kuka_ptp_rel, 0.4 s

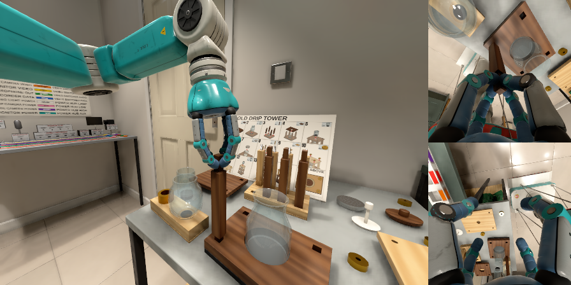R joints 98 94 -57 126 -56 103 116, 312 -320 329, 1 1 -100, -57 82 0, 78, tips 0 -46 123, 45 0 123, 0 46 123, -46 0 123. L joints 78 65 -56 130 -80 87 75, 350 182 185, -1 -16 -99, 99 -11 1, 5, tips 0 8 122, 9 0 122, 0 -10 122, -9 0 122. Torso joints 350. Base. Head 35 10. Camera 154 53 257, 81 57 -18, 57 -82 0

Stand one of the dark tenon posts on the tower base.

R: GRIP(78.3)
L: PTP_REL {A1 -1.18, A2 -0.35, A3 -0.82, A4 0.39, A5 -1.75, A6 -0.78, A7 0.12}
L: GRIP(0.0)
